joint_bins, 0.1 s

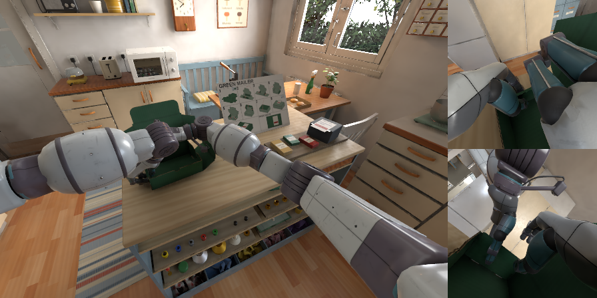R joints 82 22 -55 64 140 -61 -95, 825 83 105, 7 78 -62, -17 62 77, 60, tips 21 18 153, 30 98 155, 6 98 154. L joints 104 29 -91 98 54 -107 170, 771 96 35, 37 -13 -92, 6 -98 16, 4, tips 24 -48 151, 29 -73 154, 6 -72 153. Torso joints 459. Base. Head -19 38. Camera 208 -28 550, 75 -26 -61, -33 -95 0

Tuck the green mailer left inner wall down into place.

128 127 128 128 127 129 129 129 128 128 128 128 128 128 128 128 128 128 128 128 128 128 128 128 0 129 128 128 128 128 128 128 128 127 128 128 128 128 128 128
